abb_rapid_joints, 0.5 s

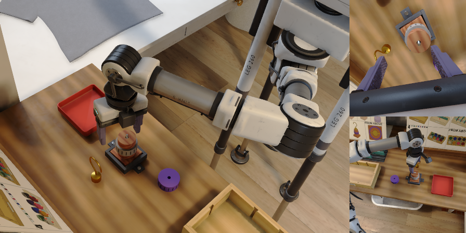R joints -27 112 84 100 67 92 -141, 681 -219 968, 1 0 -100, -92 39 -1, 78. Torso joints 544. Base. Camera 1128 185 1784, -55 -32 -77, -62 78 12
MoveAbsJ [-26.8,112.4,83.9,99.6,67.4,91.9,-141.5], vmax, fine, tool0;
g_MoveTo 78.3;
Set_torso [544.5];
Set_base [0.0,0.0,0.0];

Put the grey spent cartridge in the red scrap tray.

MoveAbsJ [-28.3,107.9,88.0,108.2,72.5,86.3,-146.7], vmax, fine, tool0;
Set_base [-0.1,0.1,0.0];
